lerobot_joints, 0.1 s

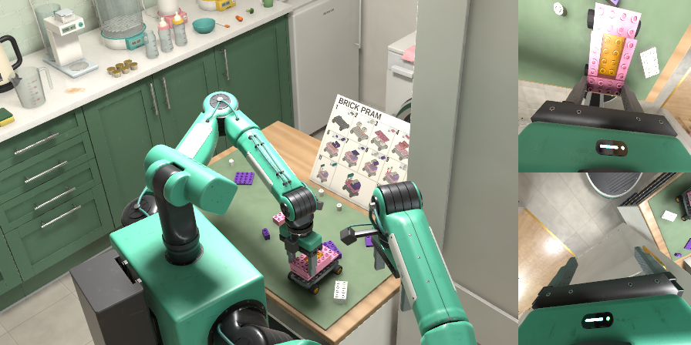R joints 133 65 -92 125 -52 108 -96, 363 -293 352, 0 0 -100, 30 96 0, 110. L joints 107 32 -109 129 95 -74 -76, 407 90 88, 0 -1 -100, 19 -98 1, 62. Torso joints 644. Base. Camera -309 -966 1314, 41 70 -58, 83 -55 -8
{"right_j1.pos": 133.5, "right_j2.pos": 65.0, "right_j3.pos": -92.1, "right_j4.pos": 125.5, "right_j5.pos": -52.3, "right_j6.pos": 108.4, "right_j7.pos": -96.3, "right_grip.pos": 100, "left_j1.pos": 106.5, "left_j2.pos": 32.4, "left_j3.pos": -108.6, "left_j4.pos": 128.7, "left_j5.pos": 95.2, "left_j6.pos": -73.5, "left_j7.pos": -75.6, "left_grip.pos": 57, "t1.pos": 644.5, "forward.pos": 0.0, "left.pos": 0.0, "turn_left.pos": 0.0}

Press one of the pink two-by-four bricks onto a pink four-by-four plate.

{"right_j1.pos": 133.4, "right_j2.pos": 64.8, "right_j3.pos": -92.2, "right_j4.pos": 125.2, "right_j5.pos": -52.4, "right_j6.pos": 108.4, "right_j7.pos": -96.5, "right_grip.pos": 100, "left_j1.pos": 105.5, "left_j2.pos": 31.9, "left_j3.pos": -109.4, "left_j4.pos": 128.0, "left_j5.pos": 94.4, "left_j6.pos": -73.4, "left_j7.pos": -75.7, "left_grip.pos": 48, "t1.pos": 643.8, "forward.pos": 0.0, "left.pos": -0.1, "turn_left.pos": 0.0}
